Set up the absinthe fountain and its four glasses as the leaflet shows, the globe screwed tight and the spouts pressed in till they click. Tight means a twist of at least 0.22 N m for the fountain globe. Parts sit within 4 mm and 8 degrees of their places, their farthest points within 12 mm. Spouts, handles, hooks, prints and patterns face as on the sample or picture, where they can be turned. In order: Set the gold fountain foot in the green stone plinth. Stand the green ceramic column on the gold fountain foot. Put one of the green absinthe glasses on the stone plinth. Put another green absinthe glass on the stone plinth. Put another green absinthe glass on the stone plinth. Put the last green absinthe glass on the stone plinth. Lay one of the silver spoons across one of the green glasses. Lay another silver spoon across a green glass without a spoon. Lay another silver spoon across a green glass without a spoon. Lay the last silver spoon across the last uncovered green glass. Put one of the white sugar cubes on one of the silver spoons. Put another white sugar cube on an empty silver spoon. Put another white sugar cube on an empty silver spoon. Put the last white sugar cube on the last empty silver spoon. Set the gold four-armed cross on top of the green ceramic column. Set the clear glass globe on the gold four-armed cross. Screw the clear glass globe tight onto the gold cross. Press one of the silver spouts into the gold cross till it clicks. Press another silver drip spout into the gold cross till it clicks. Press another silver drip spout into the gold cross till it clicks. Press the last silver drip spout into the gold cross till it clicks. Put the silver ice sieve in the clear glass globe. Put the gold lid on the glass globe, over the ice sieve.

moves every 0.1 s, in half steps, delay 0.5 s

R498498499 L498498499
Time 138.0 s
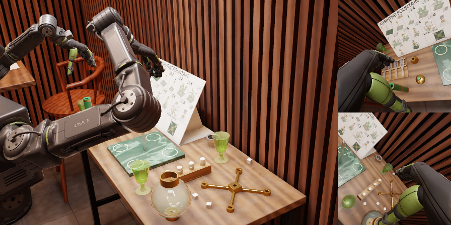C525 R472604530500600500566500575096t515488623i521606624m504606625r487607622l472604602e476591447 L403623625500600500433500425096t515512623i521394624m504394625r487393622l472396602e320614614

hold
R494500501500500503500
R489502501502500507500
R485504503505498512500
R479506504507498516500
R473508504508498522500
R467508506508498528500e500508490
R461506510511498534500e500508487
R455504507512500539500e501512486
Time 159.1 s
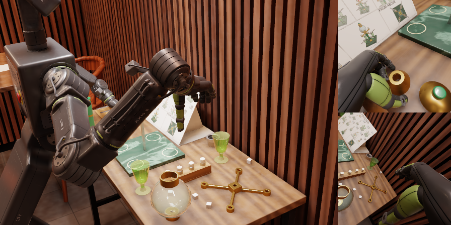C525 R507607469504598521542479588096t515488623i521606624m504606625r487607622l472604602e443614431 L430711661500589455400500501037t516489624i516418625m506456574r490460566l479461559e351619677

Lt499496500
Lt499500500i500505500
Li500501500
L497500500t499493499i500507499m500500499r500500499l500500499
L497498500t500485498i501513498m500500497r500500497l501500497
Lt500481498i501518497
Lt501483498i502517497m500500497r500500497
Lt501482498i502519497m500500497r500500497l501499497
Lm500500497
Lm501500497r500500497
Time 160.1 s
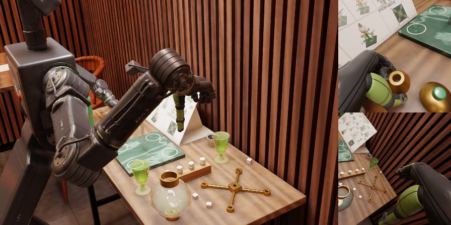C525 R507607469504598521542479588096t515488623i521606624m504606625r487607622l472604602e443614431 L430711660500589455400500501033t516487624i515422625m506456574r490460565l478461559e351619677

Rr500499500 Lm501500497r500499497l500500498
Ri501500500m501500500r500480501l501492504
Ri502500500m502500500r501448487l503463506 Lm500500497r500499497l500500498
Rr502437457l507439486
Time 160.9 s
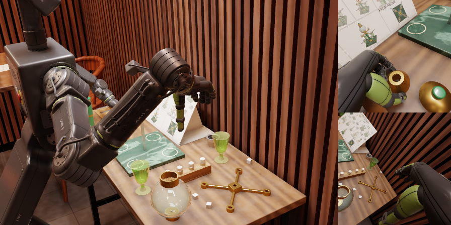C525 R507607469504598521542479588096t515488623i522605624m505606625r488584622l473593607e443614431 L430711661500589455400500501032t515486624i515423625m507456566r490459558l479460553e351619677

Rr500500498l500500498 L500496500t502482497i502518497r500499499l500499499
Rr500500498l500500498 L503482497
Rr500500498l500500498 L505466491
Rr500500498 L512448473
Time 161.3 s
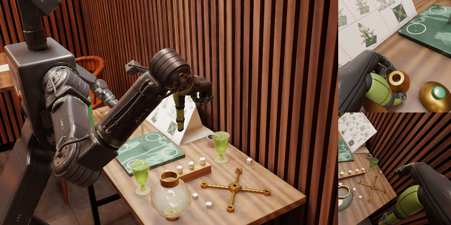C525 R507607469504598521542479588096t515488623i524605624m506606625r490540569l479538563e443614431 L430711661500589455400500501032t515486624i515423625m507455563r490458557l478459551e351619677

L521434455500502500500
L531420440498506499500
L536410434498508499500
L537406432499508502500
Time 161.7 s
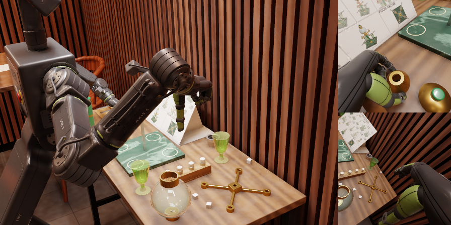C525 R507607469504598521542480588096t515488623i524605624m506606625r490540568l479539560e443614431 L430708660500589455400500501032t515486624i515422625m507455563r490457556l478458551e350617677

L537404432499510502500
L536404431499512502500e526472509
L536402434498512499500e532472508
L538402435498512499500e543474507
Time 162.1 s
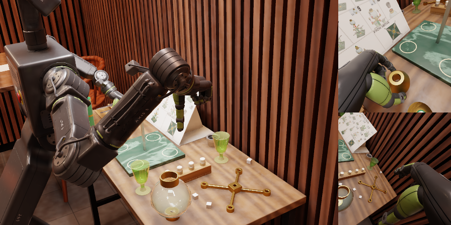C525 R507607469504598521542479588096t515488623i524605624m506606625r490540566l479539560e443614431 L436692648498589455400500504032t515486624i515422625m507455563r490457556l478458550e349610678

L538402435499514502500e551474508
L537406432499514502500e561472504
L539408431498512499500e566466502
L541420428498510499500
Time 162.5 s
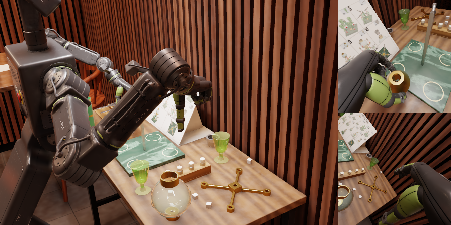C525 R507607469504598521542480588096t515488623i524605624m506606625r490540566l479539560e443614431 L444671633494589455401500513032t515486624i515422625m507455563r490457556l478458550e355604680

L542438426498508499500
L535466435500506500500
L525490451
L513498475
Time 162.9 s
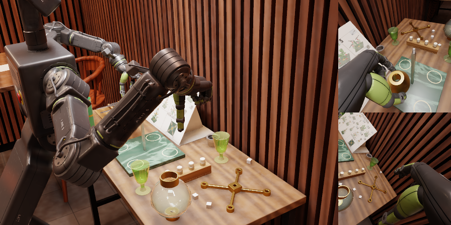C525 R507607469504598521542480588096t515488623i524605624m506606625r490540566l479539560e443614431 L452651619490589456402500522032t515486624i515422625m507455563r490457556l478458550e367598681

L502498494498500499500
hold
hold
hold
